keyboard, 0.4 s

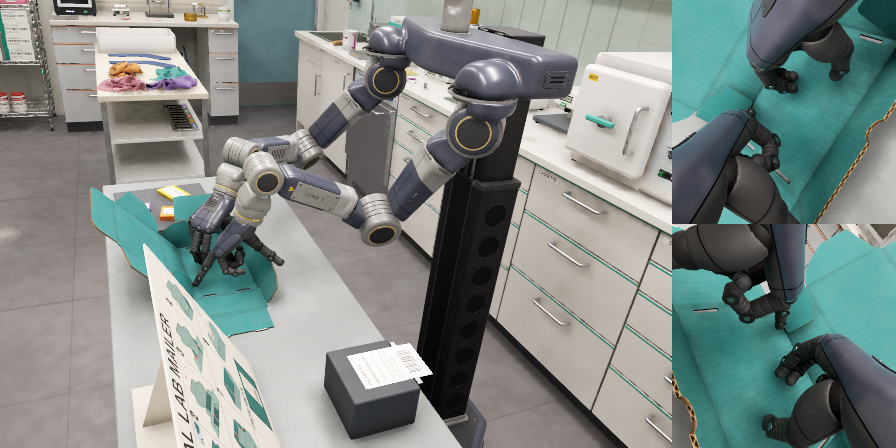R -229 641 1059, 0 100 0, -53 0 -85, 41, tips 15 19 125, 24 75 125, 6 75 126, -10 40 66, -22 39 60. L -148 628 974, 34 94 0, 94 -34 -1, 96, tips 18 29 115, 20 -42 64, -3 -151 105, -10 -38 59, -20 -39 94. Base. Camera 1519, 3 46 89, 100 -7 0

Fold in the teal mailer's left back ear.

R> x15 index 0 -1 0 L> d4 r31 s27 e5 x1 middle 17 -2 -3
